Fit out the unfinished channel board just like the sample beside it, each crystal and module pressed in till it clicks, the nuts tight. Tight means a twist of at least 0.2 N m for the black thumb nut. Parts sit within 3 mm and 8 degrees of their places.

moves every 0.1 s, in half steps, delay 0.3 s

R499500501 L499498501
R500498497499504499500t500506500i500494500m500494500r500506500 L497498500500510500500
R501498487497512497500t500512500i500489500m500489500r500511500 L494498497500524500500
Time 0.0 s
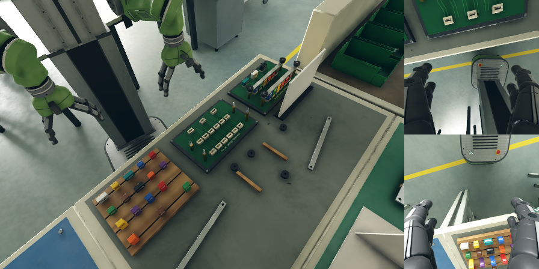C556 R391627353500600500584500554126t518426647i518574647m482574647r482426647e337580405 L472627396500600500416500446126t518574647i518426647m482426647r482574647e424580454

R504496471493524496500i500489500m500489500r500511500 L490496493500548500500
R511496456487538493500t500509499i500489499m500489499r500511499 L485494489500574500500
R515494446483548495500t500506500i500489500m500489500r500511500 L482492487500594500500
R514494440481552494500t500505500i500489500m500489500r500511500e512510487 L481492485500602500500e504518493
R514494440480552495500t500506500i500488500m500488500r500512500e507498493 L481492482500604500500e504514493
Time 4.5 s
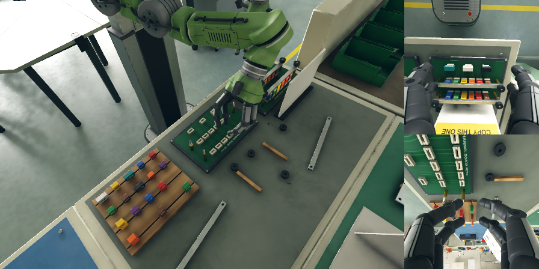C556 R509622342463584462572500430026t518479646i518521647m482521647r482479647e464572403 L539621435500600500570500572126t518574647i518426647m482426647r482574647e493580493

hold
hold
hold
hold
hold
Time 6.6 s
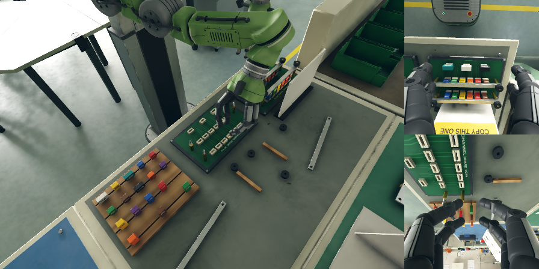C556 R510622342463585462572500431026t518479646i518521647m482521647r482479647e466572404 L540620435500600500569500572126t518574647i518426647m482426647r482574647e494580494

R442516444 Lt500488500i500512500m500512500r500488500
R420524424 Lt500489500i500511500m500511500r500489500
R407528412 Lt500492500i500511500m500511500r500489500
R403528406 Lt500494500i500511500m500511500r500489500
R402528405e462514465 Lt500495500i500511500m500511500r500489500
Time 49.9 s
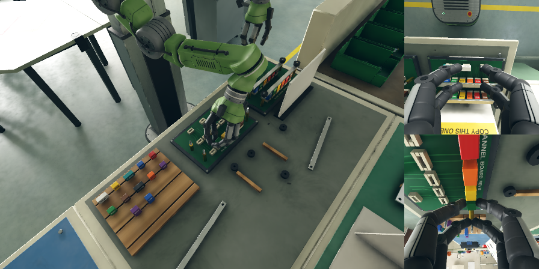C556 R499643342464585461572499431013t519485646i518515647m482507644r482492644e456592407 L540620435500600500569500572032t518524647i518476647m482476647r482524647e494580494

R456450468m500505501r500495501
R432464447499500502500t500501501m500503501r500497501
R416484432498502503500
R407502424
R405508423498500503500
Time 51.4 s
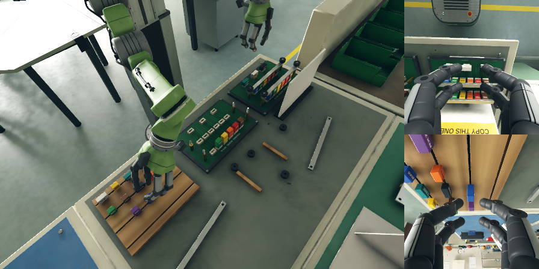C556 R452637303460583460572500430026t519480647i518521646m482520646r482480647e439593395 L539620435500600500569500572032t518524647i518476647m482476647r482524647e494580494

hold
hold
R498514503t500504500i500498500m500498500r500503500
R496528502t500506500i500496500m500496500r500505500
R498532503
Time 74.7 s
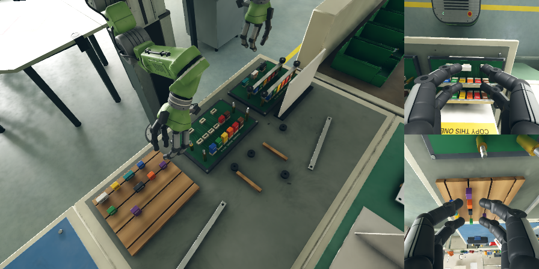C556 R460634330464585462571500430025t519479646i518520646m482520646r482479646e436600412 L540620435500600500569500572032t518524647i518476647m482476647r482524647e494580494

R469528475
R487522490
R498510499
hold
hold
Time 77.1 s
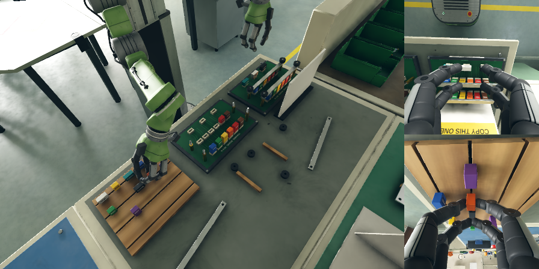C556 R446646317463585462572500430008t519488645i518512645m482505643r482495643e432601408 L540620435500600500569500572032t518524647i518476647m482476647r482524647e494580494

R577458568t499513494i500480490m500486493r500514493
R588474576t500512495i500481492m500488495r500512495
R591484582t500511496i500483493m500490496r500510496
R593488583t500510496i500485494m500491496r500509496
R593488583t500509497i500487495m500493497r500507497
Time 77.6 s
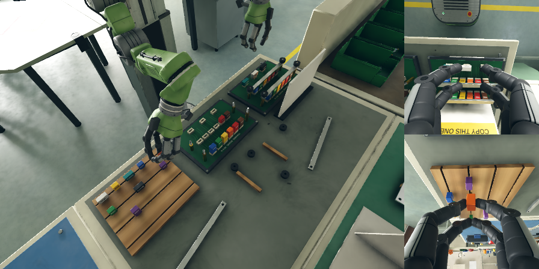C556 R457634326463585462572500431008t518488645i518512646m482505643r482495643e435600410 L539620435500600500569500572032t518524647i518476647m482476647r482524647e494580494

R593490583t500506497i500490496m500496498r500504498
R591494582501500498500t500504498i500493497m500499499r500501499
R586506575t500503498i500495498m500501500r500499500
R577522568t500503499i500496499m500501501r500499501
R555538550t500506498i500492497m500497499r500503499
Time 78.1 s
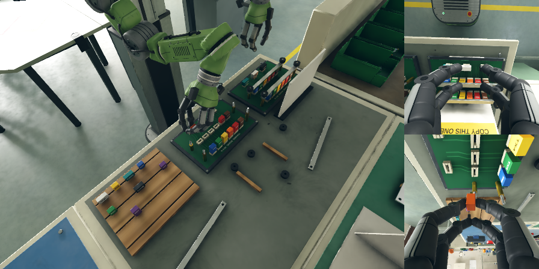C556 R483630350463584462572500430009t518487646i518512646m482506644r482494644e443597414 L540620435500600500569500572032t518524647i518476647m482476647r482524647e494580494

R531550532t500510496i500487494m500491496r500509496
R512542514i500485494m500490496
R502526504t500509497i500487495m500493497r500507497
R499512502t500508497i500489496m500495498r500505498
Rt500507497i499490496m500496498r500504498
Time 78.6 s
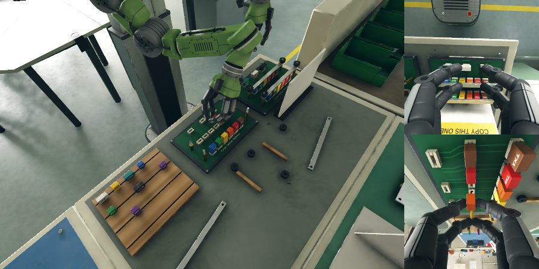C556 R498639363462584462572501430009t518487646i518512646m482506644r482494644e451596416 L540620435500600500569500572032t518524647i518476647m482476647r482524647e494580494

Rt500506498i499492497m500498499r500503499
Rt500504499i499494498m500499500r500501500
R499500502t500506498i499491497m500496499r500504499
R498508499498502499500t500516492i499477489m500483491r500517491
R498514499498504499500t500526485i499465478m500471480r500529480
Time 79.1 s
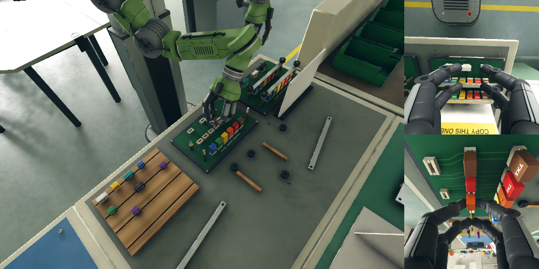C556 R498641363463585462572500430010t518487646i518512646m482507644r482494644e451597416 L540620435500600500569500572032t518524647i518476647m482476647r482524647e494580494

R497518500t500527485i499463476m500470479r500530479
R497516500
R497516500t500528483i499460473m500468477r500532477
R499516502i499460473
R499520502i499460473
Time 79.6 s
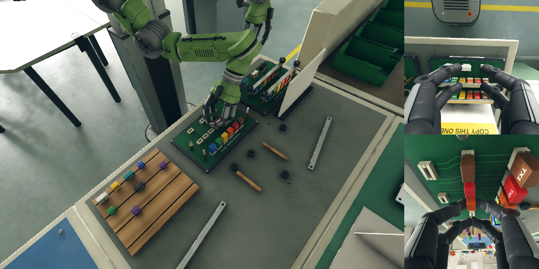C556 R498645362462585462571500429007t518488645i518512646m482505643r482495643e451598416 L540620435500600500569500572032t518524647i518476647m482476647r482524647e494580494

R497524500t501529483i499460472m500467476r500533476
Rt501530482i500459470m500465474r500535474
Rt501532480i500456468m500463471r500537471
R497506500i500456467m500463470r500538470
R497492500t501533479
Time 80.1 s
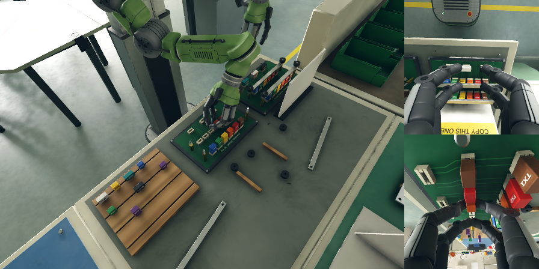C556 R498647362463585462571499429007t518488645i518511645m482505643r482495643e451598416 L539620436500600500569500572032t518524647i518476647m482476647r482524647e494580493

R500492500i500455466
R499492502
Ri500456467m500463471r500537471
hold
Rt500525486i500464477m500471480r500529480
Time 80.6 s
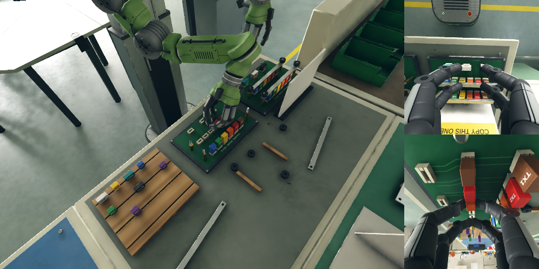C556 R498646362462585463571500429007t518488645i518511645m482505643r482495643e451598416 L540621435500600500569500572032t518524647i518476647m482476647r482524647e494580493

R502496501t500509497i500486495m500489495r500511495
R500498500t500499500i500500501m500500501r500500501
R499498502i500501500m500501500r500499500
Rt500499499i500502499m500501499r500499499
R499498502t500499499i500502499m500501499r500499499
R497494500t500495499i500506499m500507500r500493500
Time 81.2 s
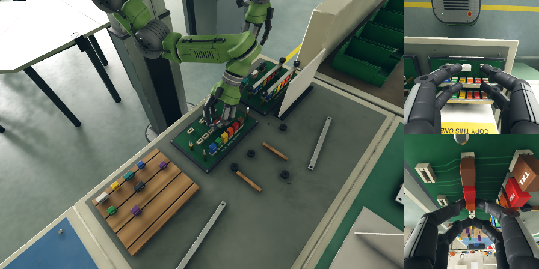C556 R498646362463585462571500429010t519486646i518512647m482506644r482494645e451598416 L540620435500600500569500572032t518524647i518476647m482476647r482524647e494580494

R497482500t500493500i500507500m500510501r500489501
R494468501t500493501m500511502r500489502
R479448488t500498501m500508502r500492502
R457438474m500505502r500495502
R429452454m500503501
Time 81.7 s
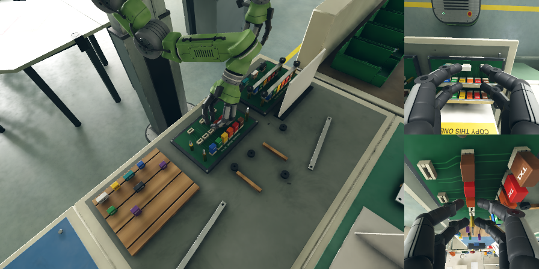C556 R498643362463585462571500429023t519480645i518519646m482514644r482486644e451598416 L540620435500600500569500572032t518524647i518476647m482476647r482524647e494580494

R406476439i500501501
R392494430
R390502429
R390508429
R392508430499498502500
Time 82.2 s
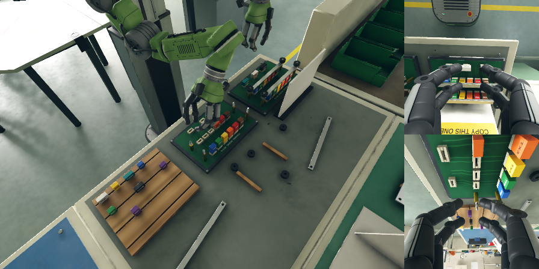C556 R482633352463585463571499429026t519479646i518521646m482520646r482480647e444598416 L540620435500600500569500572032t518524647i518476647m482476647r482524647e494580494

R390508429
R390506429
R392508430
R393508429
R395510430
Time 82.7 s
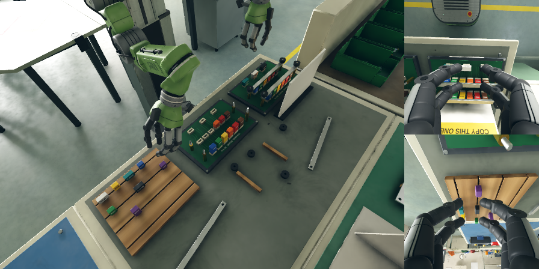C556 R454635333463585463571500430027t519479646i518522647m482521646r482479647e432602415 L540620435500600500569500572032t518524647i518476647m482476647r482524647e494580494

R399510434
R414514445499498502500
R432520457
R457522474
R479518488
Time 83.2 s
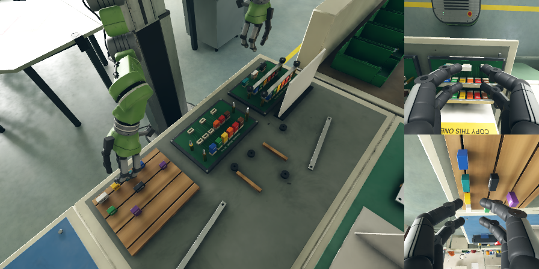C556 R427637315463585463571500430027t519479646i518522647m482521646r482479647e427602410 L539620435500600500569500572032t518524647i518476647m482476647r482524647e494580494

hold
hold
hold
hold
R499514502t500502500i500496500m500498500r500503500
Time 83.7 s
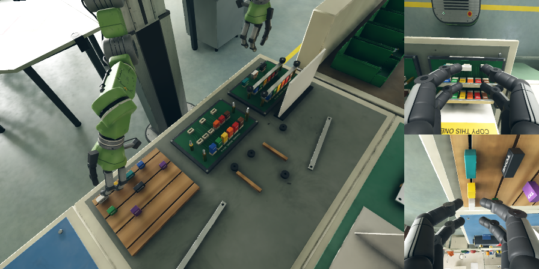C556 R419642309463585462572500430027t519479646i518522647m482521646r482479647e425602407 L539620435500600500569500572032t518524647i518476647m482476647r482524647e494580494

R500528500t500504500i500494500m500496500r500505500
R499532502r500505500
R499524502t500504500i500494499m500496500r500505500
R499514502t500504500m500496500r500504500
R500504503t500502500i500499500m500499500r500501500
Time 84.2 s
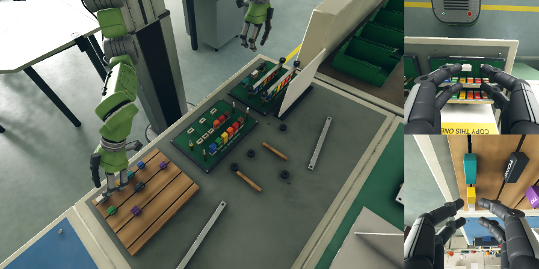C556 R419646309463585462572500430020t519482646i518518647m482518646r482482647e425602408 L539620435500600500569500572032t518524647i518476647m482476647r482524647e494580494

Rt500508497i500487495m500487495r500513495
R500496503t500519491i500471485m500472486r500528485
R500484503t500528484i500460474m500462475r500539474
R503470505t500525486i500465478m500472482r500528481
R525456520t500523489i500468482m500476486r500525485
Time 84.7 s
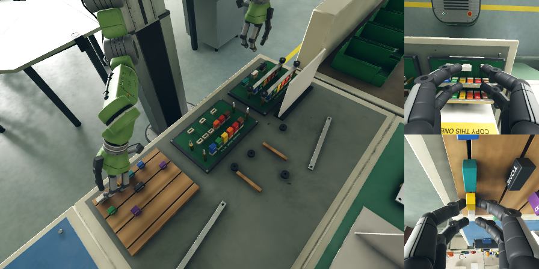C556 R419648309463585462572500430010t519486646i518512646m482510644r482491645e425602408 L539620435500600500569500572032t518524647i518476647m482476647r482524647e494580494

R553448536t500520490i500471484m500479488r500522487
R578458553t500519491i500473485m500480489r500520488
R593472563t500517492i500474487m500482491r500518490
R602482567t500516493i500476488m500484492r500517491
R605486570t500515493i500477488m500485492r500516492
